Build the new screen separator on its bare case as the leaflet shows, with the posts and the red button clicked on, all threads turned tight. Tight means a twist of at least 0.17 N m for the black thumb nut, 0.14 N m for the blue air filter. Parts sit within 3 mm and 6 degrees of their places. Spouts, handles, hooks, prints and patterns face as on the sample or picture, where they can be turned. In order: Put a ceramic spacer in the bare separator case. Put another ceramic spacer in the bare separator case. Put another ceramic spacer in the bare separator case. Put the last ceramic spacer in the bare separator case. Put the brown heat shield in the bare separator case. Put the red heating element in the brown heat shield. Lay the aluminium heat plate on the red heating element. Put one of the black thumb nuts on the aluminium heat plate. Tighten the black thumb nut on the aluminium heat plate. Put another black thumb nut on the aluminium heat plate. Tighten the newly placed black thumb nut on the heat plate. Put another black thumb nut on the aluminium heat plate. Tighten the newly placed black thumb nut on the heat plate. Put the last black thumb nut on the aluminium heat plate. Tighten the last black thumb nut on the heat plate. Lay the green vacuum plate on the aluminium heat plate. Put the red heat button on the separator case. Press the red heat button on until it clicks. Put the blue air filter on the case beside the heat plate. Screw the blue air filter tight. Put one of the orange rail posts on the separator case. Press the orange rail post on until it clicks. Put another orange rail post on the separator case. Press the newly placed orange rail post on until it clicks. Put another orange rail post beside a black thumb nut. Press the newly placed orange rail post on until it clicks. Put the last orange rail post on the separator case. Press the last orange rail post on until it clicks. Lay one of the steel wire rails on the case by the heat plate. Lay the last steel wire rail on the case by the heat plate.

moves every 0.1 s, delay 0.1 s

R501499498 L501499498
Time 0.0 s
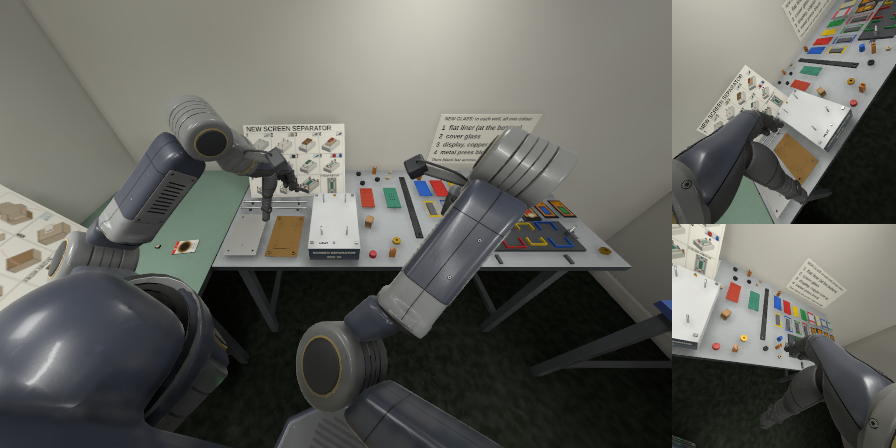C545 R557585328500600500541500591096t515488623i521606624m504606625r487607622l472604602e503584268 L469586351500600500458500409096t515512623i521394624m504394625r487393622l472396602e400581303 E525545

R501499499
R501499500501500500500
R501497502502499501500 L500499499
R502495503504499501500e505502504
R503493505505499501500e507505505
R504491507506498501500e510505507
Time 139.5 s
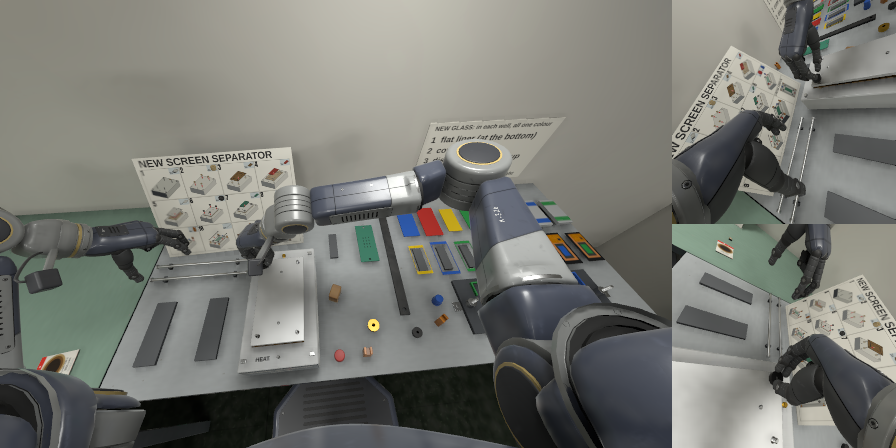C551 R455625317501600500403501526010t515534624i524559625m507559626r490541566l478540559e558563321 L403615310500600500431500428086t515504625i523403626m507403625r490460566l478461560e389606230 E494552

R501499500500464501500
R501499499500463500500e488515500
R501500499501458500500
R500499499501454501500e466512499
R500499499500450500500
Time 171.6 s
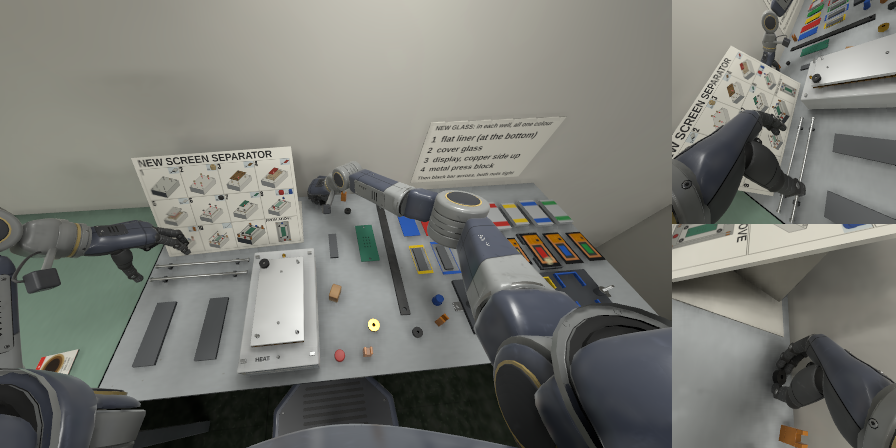C551 R488653394512595529409499542022t515529624i524567626m506565625r490540566l479539560e560585317 L403615309500600500431500428086t515504625i523403626m507403625r490460566l478461560e389606230 E494552

Rt500499500i500493500m500501500
R502497498i500493499m500501499
R502492498500499499500i500491499
R501479497t500508499i499497499m500496499l500500499
R501467494500498500500t501514496i499497498m500494498r500500497l500500497e511482504
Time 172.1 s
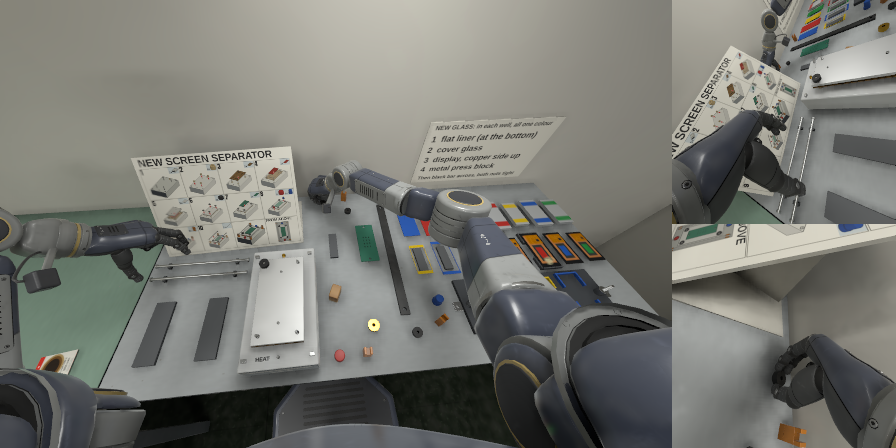C551 R489652394513595529409500541020t515527625i524560626m506565625r490540566l479539560e560585317 L403615309500600500431500428086t515504625i523403626m507403625r490460566l478461560e389606230 E494552

R500457490500497500500t501511497m500495499e514475505
R499451487500496500500t501510497i499495498r500500497l500500497
R499448486500496500500t501511497i499493498m500494498r500500497l501500498
R499447486500495500500t501512496m500493497l501501498
R499448486499495500500t502514496i499492498r500500497l500501498e508475501
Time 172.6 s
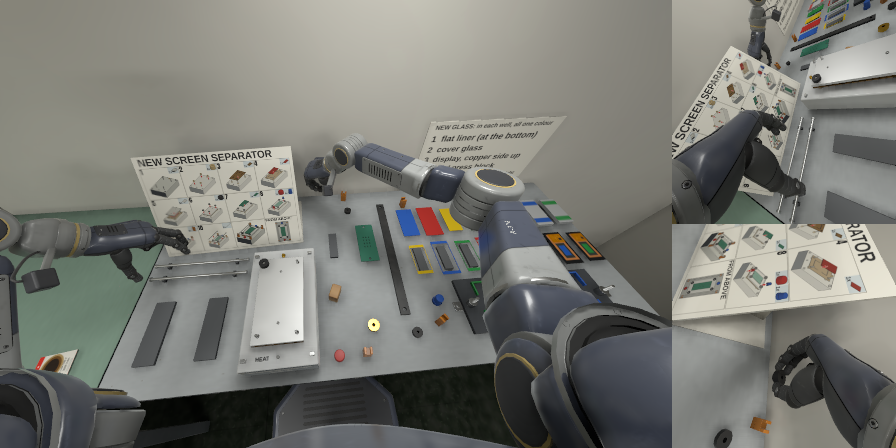C551 R488631390511595530407500537017t515531624i524562625m506563625r491540563l479540556e568572319 L403614309500600500431500428086t515504625i523403626m507403625r490460566l478461560e389606230 E494552

R499451483499494500500t502516496m500492497l500500498e508475500
R498462477500492500500t502517495i498491497r499500497l500500498e510484498
R496476470500489500500t502515495i498492497l500500498e511492497
R495491462500486500500t502516495i498491497r500501498l500501498e513500496
R495503456500484500500t502514496i498493498e514508495
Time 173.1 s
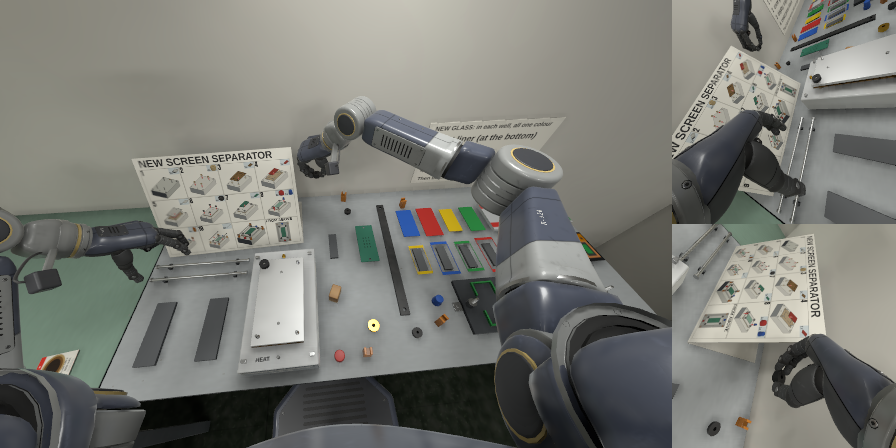C551 R486607378507595531402500522016t515531624i524561626m507563625r490540558l479540553e574563318 L403615309500600500431500428086t515504625i523403626m507403625r490460566l478461560e389607230 E494552

R494510452499483500500t501512496i499494498m499493497r500501499l500501499e513510495
R493513449499482500500t501514496i499493498r499501499e511512495
R493513448500481500500t501511497i499494498m499494498r499502499e510513495
R493513449500481501500t501513496i498493498m500493497e506513496
R493514449499481500500t501511497i499494498m500494498e503514497
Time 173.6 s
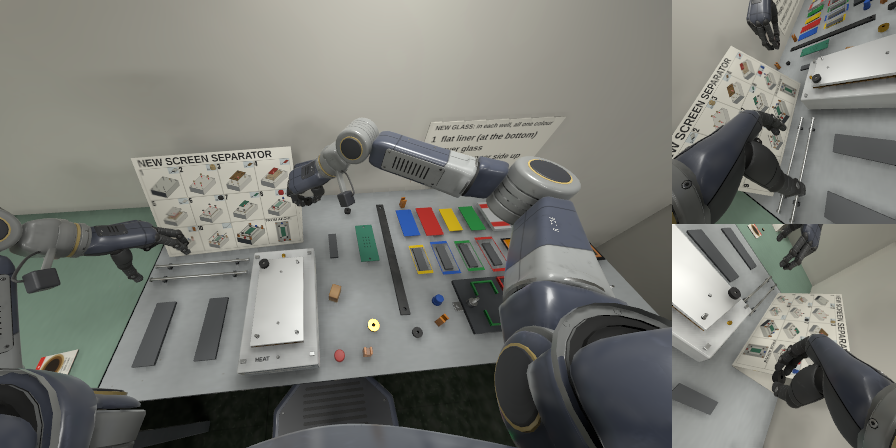C551 R482611352497595532401500489016t516531624i524561626m506563625r490541556l478542551e582567315 L403615309500600500431500428086t515504625i523403626m507403625r490460566l478461560e389606230 E494552

R493513449499481500500i499494498r500501500e500513498
R493513452500483500500t501512497e500514498
R494514457500485500500e497513499
R496514467499488500500e498511499
R498512478499491500500e498509499
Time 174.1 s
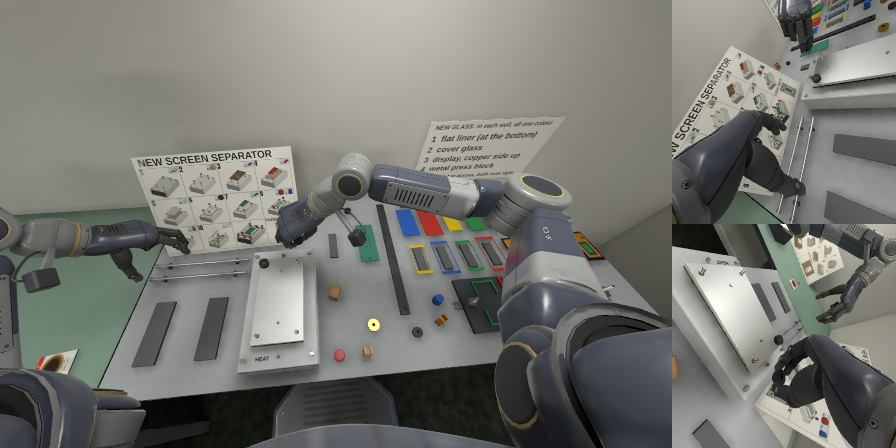C551 R477619326486595529410500457016t516531624i524561626m506563625r490543556l478542551e583574314 L403614309500600500431500428086t515504625i523403626m507403625r490460566l478461560e388606231 E494552

R499510488e499507499
R500506495m500494497e498503500
hold
hold
hold
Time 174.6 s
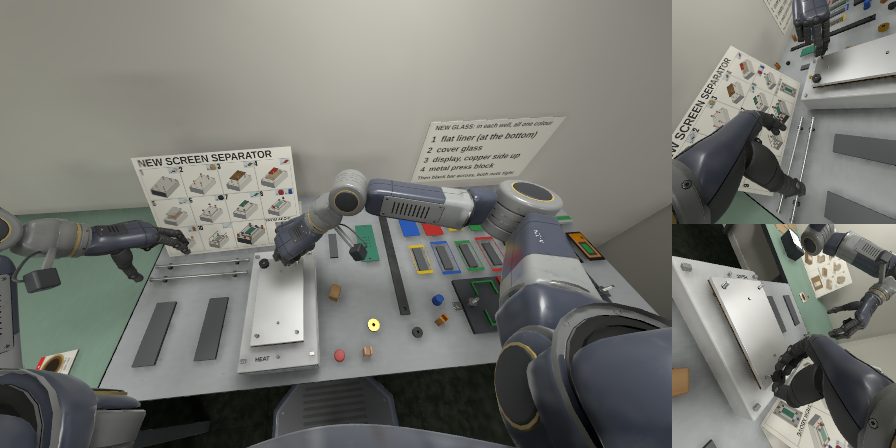C551 R476624319484595527414500450016t516530624i524561625m506563625r490543556l478542551e582577314 L403615309500600500431500428086t515504625i523403626m507403625r490460566l478461560e389606230 E494552

R502502498501500504500
R503503497503500507500
R503503497503500508500
R502504497503500506500
R502505498502500503500
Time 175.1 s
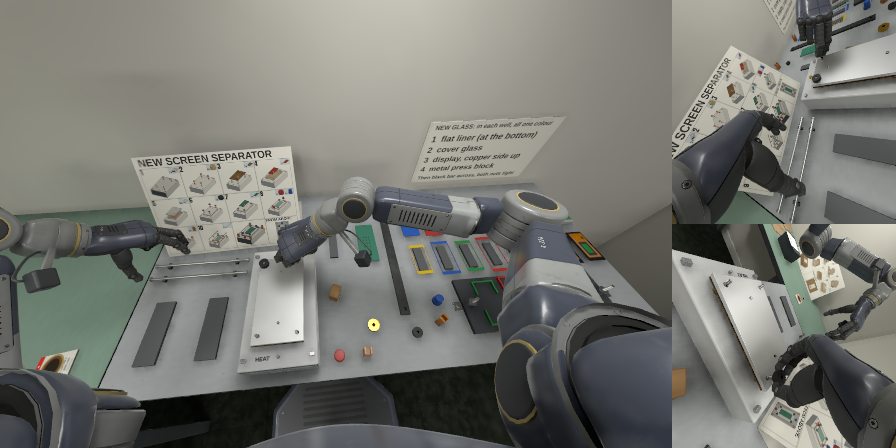C551 R476625319477593530414494450016t516530624i524561625m506563625r490543556l478542551e586581310 L403615309500600500431500428086t515504625i523403626m507403625r490460566l478461560e388606231 E494552

R501505499
hold
hold
hold
R501501499
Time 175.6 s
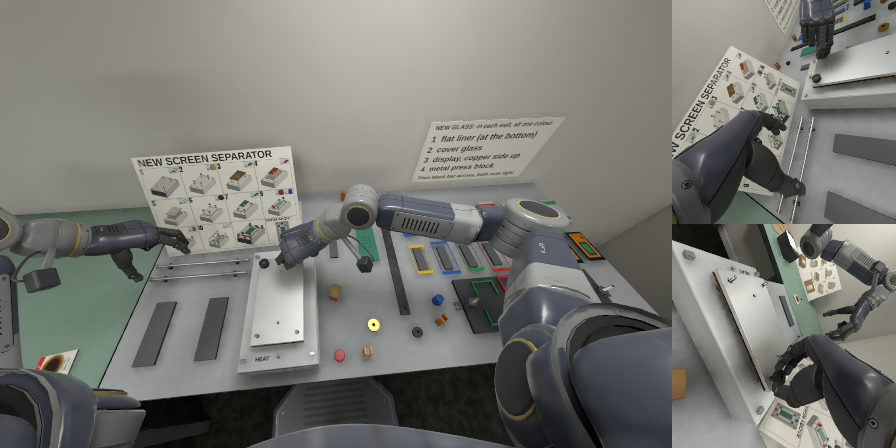C551 R476627319474592531414493450016t516530624i524561625m506563625r490543556l478542551e587583309 L403615310500600500431500428086t515504625i523403626m507403625r490460566l478461560e389606231 E494552

R501503499
R501504499
R501503499500501501500
R500501499500508501500
R500501498500515500500t501514496m500493498
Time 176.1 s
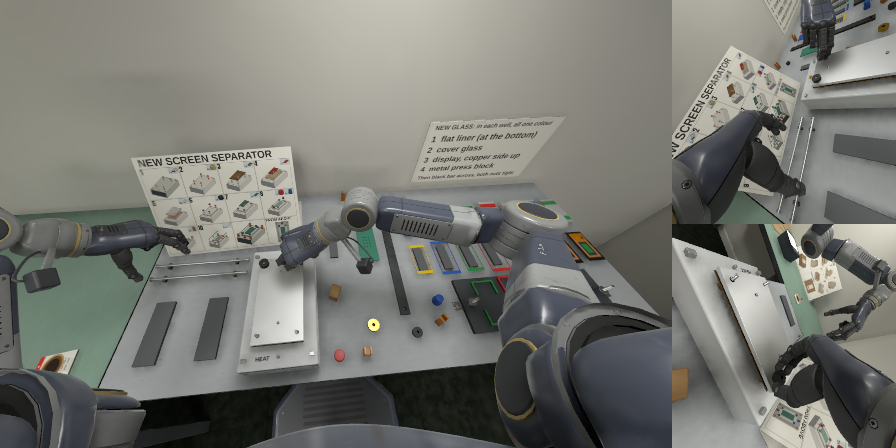C551 R476628319474591531414493450016t516530624i524561625m506563625r490543556l478542551e587584308 L403615310500600500431500428086t515504625i523403626m507403625r490460566l478461560e388606231 E494552

R500501499500518499500t502516495i499494498m499492497
R499501499500519500500t503517494i499493498m499491496
R499501499500520500500
R499501499500520500500i498493498
R499501499500520500500e488517499
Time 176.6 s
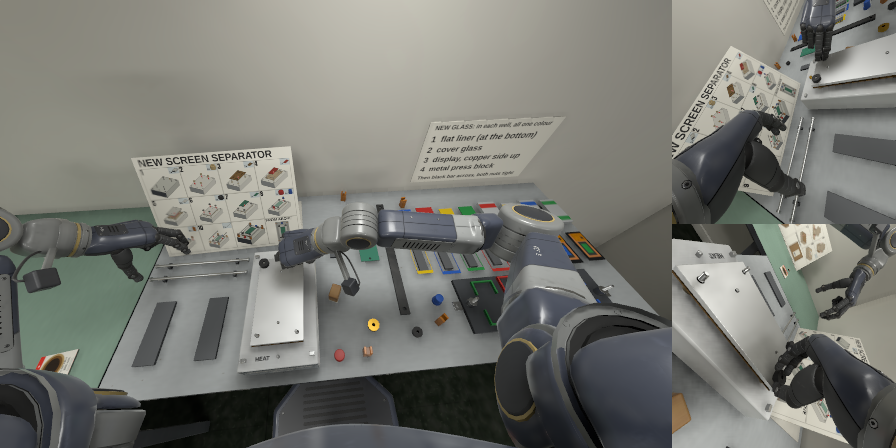C551 R476628319485591538402493480016t515531624i524561625m506563624r490543556l478542551e586587308 L403615310500600500431500428086t515504625i523403626m507403625r490460566l478461560e388606231 E494552

R499500499500518500500
R500500500500512500500
hold
hold
Rt501513497i499494499m500494498
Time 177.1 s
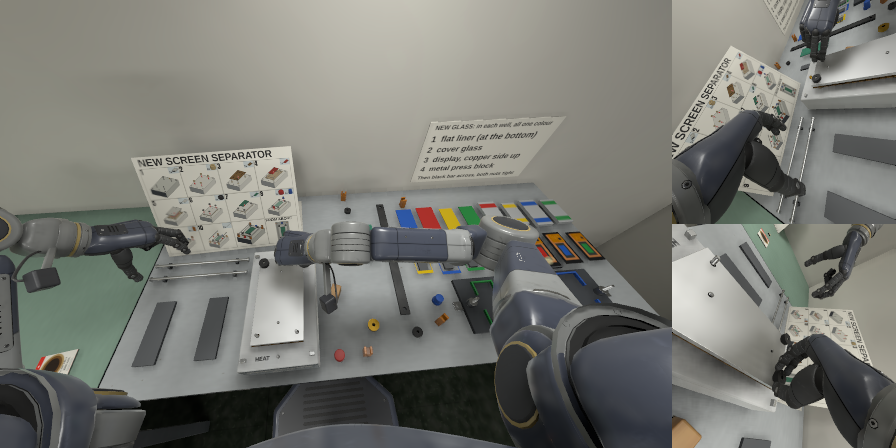C551 R476628319495592540400493505016t516531624i524561626m506562624r490543556l478542551e581593308 L403614310500600500431500428086t515504625i523403626m507403625r490460566l478461560e388606231 E494552

R501499500499500500500t500504499i500498499m500498499
R501498500495500500500t500499500i500501500m500501500
R501496501491500499500t500498500i500502500m500502500
R501494502488499498500t500497500i500503500m500503500
R501493503485499498500
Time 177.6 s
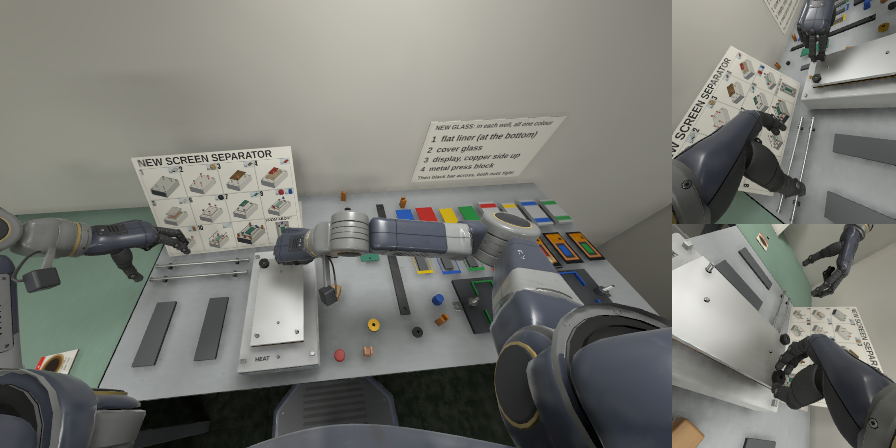C551 R476627319496594533400494505020t516529624i524563626m506564625r490543556l478542551e581591309 L403614310500600500431500428086t515504625i523403626m507403625r490460566l478461560e388606231 E494552

R501493502484499498500m500501500
R501492502484499499500i500502500r500500501l500500501
R501493502486500499500i500503500r500499502l501498503e497493504
R501495501489500499500m500501500r500498506l501497503
R501497500i500501500r500499504l501497504
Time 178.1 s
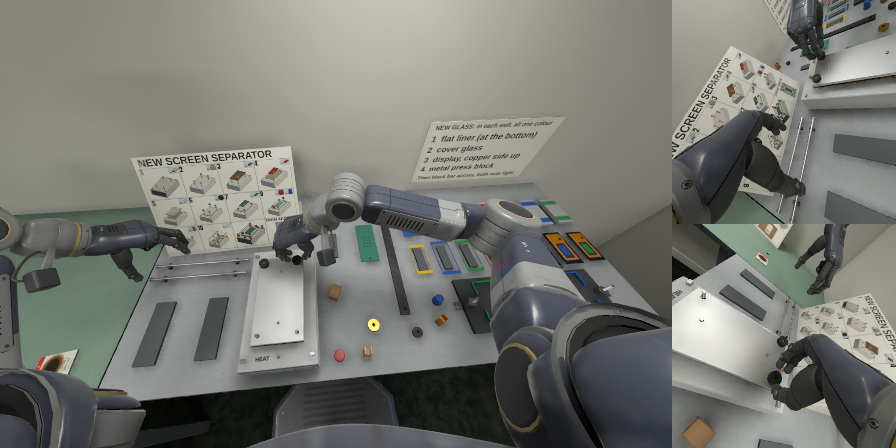C551 R476624319499600505400499505024t515527624i524566626m506566625r490542557l478541552e579586312 L403615310500600500431500428086t515504625i523403626m507403625r490460566l478461560e389606231 E494552

R501499499498500500500m501501501l500499505
Rr500500502l500501504
Rr500500502l500501503
Rr500500502
Rr500500502
R501500499r500500502
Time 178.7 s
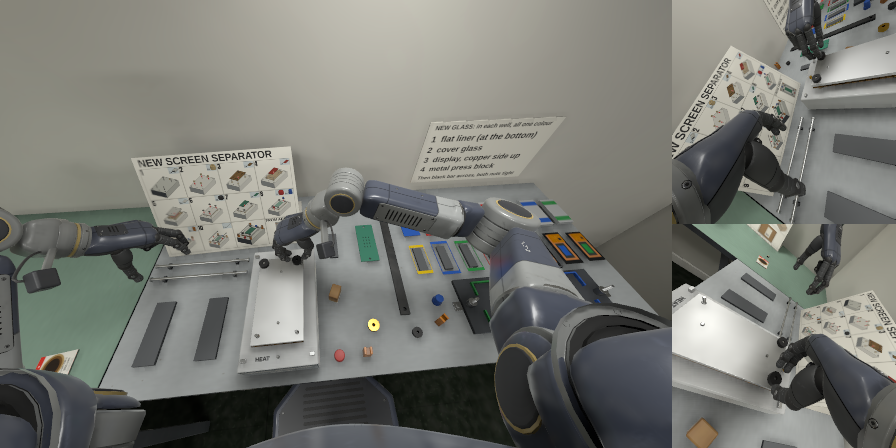C551 R476624319499600500400499505026t515527624i524567626m507567626r490541564l478539559e579586312 L403615309500600500431500428086t515504625i523403626m507403625r490460566l478461560e389606230 E494552

R501501499
Rr500499501
Rr500499501
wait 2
R502499499501485500500t500504501i500494500m500494500
R502499500501470500500
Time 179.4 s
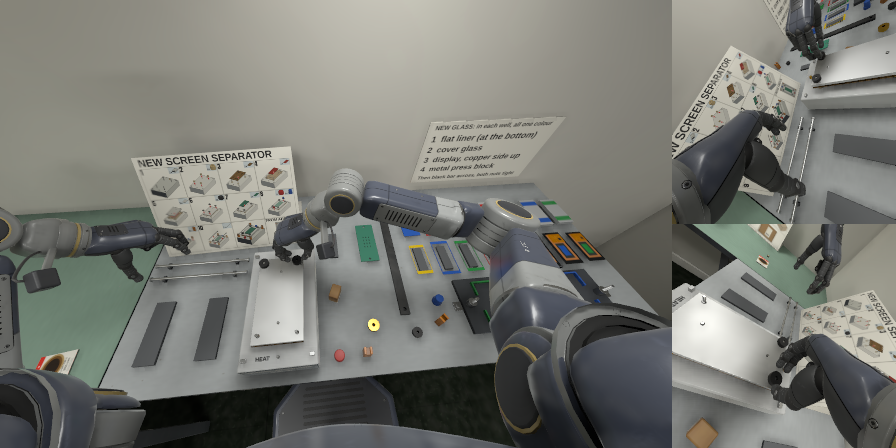C551 R476624319499600500400499505026t515527624i524567626m507567626r490540566l478539559e579586312 L403615309500600500431500428086t515504625i523403626m507403625r490460566l478461560e389606230 E494552

R501500501500459500500t500505500i500493500m500494500
R500500500500451500500t500502499i500498499m500498499
R500499500500447500500t500511497i499494498m499495498r500500499l501500499e458489514
R500499500501447500500t500503500i500499500m500498500r500500501l501500500
R500499499501447500500t500508498i499496499m500496499r500500499
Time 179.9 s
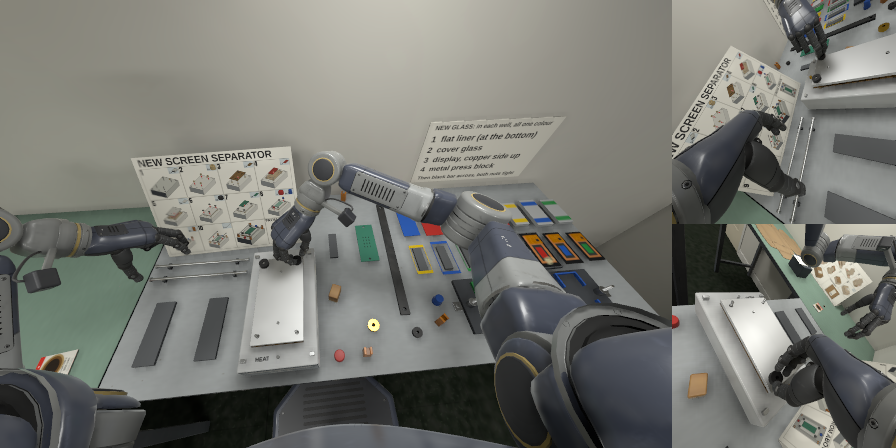C551 R476624320500600500426500433011t515534624i524559625m506560625r490540566l479539559e565584316 L403615309500600500431500428086t515504625i523403626m507403625r490460566l478461560e388606230 E494552

R500499499500449500500t502517493i498490497m500491496r500500497l500500498e449481506
R501499499500455500500t500497501i500501501m500501501r500501500l500500501
R501500499501464500500t499492503r500500501l500500501
R502506499501480500500i501505501r500500502
R502510500500496500500
